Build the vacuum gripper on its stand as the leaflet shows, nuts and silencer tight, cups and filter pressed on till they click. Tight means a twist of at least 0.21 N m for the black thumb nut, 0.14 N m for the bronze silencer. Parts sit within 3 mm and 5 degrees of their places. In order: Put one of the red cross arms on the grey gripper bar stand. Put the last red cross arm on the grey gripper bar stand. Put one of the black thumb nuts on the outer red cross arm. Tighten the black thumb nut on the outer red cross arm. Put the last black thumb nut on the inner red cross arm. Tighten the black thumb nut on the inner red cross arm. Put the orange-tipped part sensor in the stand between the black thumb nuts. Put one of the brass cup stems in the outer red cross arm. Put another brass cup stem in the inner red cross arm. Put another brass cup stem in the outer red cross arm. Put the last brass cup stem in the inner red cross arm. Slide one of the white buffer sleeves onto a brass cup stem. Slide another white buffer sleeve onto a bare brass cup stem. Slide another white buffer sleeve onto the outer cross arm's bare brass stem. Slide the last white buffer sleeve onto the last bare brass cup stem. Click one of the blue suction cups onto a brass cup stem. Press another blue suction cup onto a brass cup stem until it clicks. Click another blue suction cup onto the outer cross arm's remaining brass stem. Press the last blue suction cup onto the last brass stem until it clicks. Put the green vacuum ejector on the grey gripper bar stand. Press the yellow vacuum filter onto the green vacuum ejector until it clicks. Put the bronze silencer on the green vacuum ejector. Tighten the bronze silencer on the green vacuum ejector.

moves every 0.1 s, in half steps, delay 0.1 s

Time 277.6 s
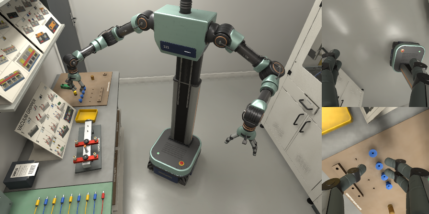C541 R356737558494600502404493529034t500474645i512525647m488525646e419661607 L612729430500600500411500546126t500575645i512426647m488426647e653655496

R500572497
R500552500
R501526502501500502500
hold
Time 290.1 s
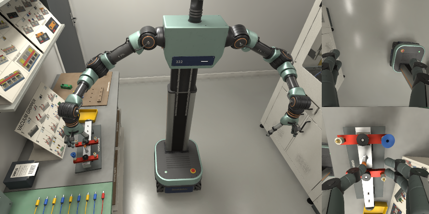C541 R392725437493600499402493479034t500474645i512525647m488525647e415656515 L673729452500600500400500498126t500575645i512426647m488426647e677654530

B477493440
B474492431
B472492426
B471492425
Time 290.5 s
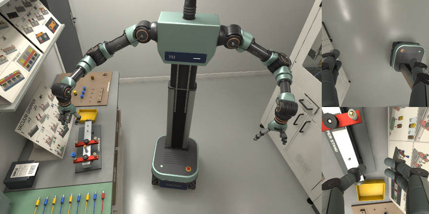C541 R368725487494600501400494501034t500474645i512525647m488525647e409656551 L646729438500600500402500520126t500575645i512426647m488426647e669654516

B470492422
B472492425
B474492429
B476493436
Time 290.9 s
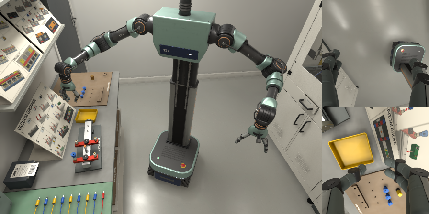C541 R357725539494600502403494523034t500474645i512525647m488525647e411656593 L617729431500600500409500541126t500575645i512426647m488426647e656655501

B478494442
B483495455
B487495465
B493497479
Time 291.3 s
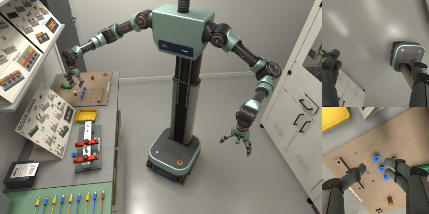C541 R356725567494600502406494534034t500474645i512525647m488525647e417656619 L601729430500600500414500551126t500575645i512426647m488426647e646655493

hold
hold
hold
hold
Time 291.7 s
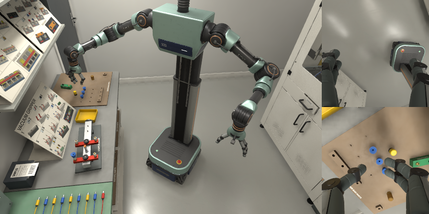C541 R356725570494600503407494535034t500474645i512525647m488525647e418657622 L599729429500600500415500553126t500575645i512426647m488426647e645655492

hold
hold
hold
hold
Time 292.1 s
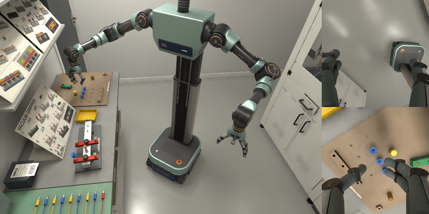C541 R356725571494600503407494535034t500474645i512525647m488525647e418656622 L599729430500600500415500553126t500575645i512426647m488426647e645655492

hold
R500522497
R500548497
R502576496
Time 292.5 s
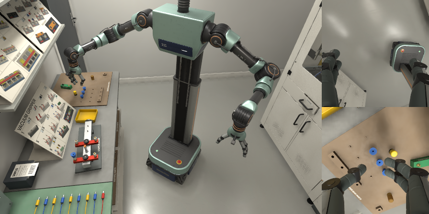C541 R356732570494600503407494535034t500474645i512525647m488525647e419661619 L599729429500600500415500552126t500575645i512426647m488426647e645655492

R500588497500500503500
R502584499
R500560500
R500530500
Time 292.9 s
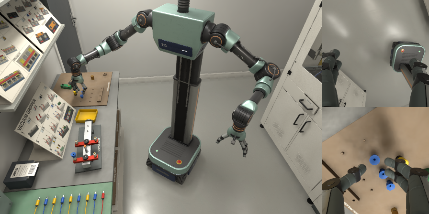C541 R355747569494600503407493536034t500474645i512525647m488525647e423670611 L599729429500600500415500552126t500575645i512426647m488426647e645655492

R501508502
hold
hold
R503518503
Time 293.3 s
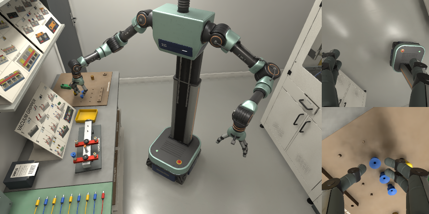C541 R355748569493600503407493535034t500474645i512525647m488525647e424671610 L599729429500600500415500552126t500575645i512426647m488426647e645655492

R504538502t500504500i500495500m500496500
R503532500t500505500i500494500m500495500
R501516502m500495500
Rt500505500i500494500m500495500
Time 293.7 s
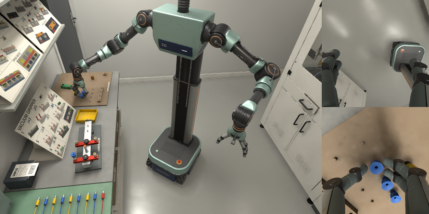C541 R356755569493600503407493535024t500479645i512520647m488521647e425673607 L599729429500600500415500552126t500575645i512426647m488426647e645655492

Rt500505500i500494500m500495500
R501498502t500505500i500494500m500495500
Rt500505500i500494499m500495500
Rt500500501i500498499m500495500
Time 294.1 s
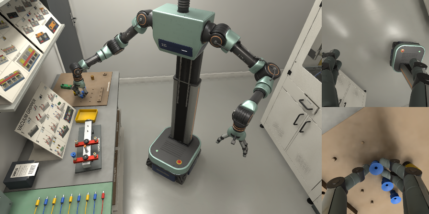C541 R356755569493600503407493535015t500483646i512515647m488515647e425673607 L599729429500600500415500553126t500575645i512426647m488426647e645655492

Rt500499500m500495500
Rm500495500
Rt500505498i500497499m500499499
R501496502t500509497i500495499m500498499
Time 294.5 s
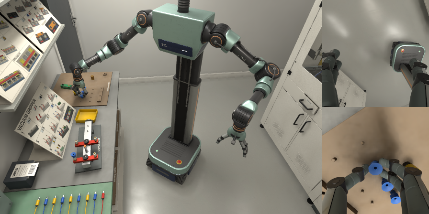C541 R356755569493600503407493535015t500481646i512515647m488513647e425673607 L599729429500600500415500552126t500575645i512426647m488426647e645655492

R501476502500504500500t500510497i500494498m500497498
R501452502500510500500m500496498
R501426502500518500500i500493498m500495498
R500410503500528500500
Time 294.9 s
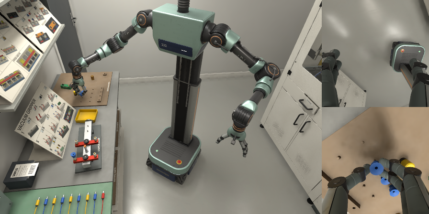C541 R356746569493600503410492542012t500484645i512515647m488513646e423669612 L599729429500600500415500552126t500575645i512426647m488426647e645655492

R497402503500532500500i500492497m500495498
R491408502499530498500t500508497m500494498
R476436500499526498500t500509497i500491497m500493498
R465468499499520498500
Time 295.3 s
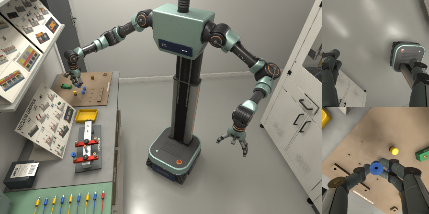C541 R353728569494600504421493561012t500484645i512514647m488513646e418661616 L600729429500600500415500552126t500575645i512426647m488426647e645655492

R475488498
hold
hold
R503496503501500502500
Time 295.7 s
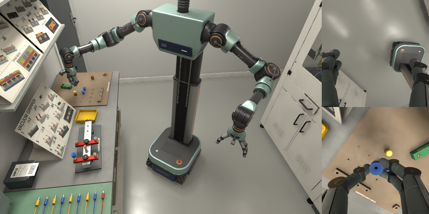C541 R349726569495600504424493564012t500484645i512514647m488512646e417661612 L599729429500600500415500552126t500575645i512426647m488426647e645655492

hold
hold
hold
hold
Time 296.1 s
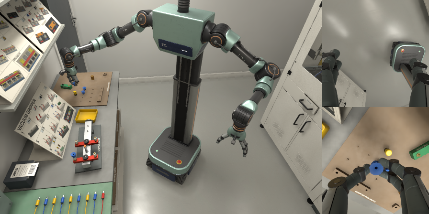C541 R349726569494600505424493564012t500484645i512514647m488512646e417662612 L599729429500600500415500553126t500575645i512426647m488426647e645655492

R501500502
R501500502
hold
hold
B501501503
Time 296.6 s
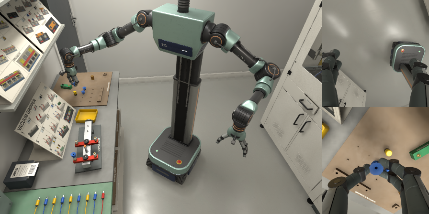C541 R349727569494600505424493564012t500484645i512514647m488512646e417662612 L599729429500600500415500552126t500575645i512426647m488426647e645655492

B504503514
B509506529
B514510543
B518513555
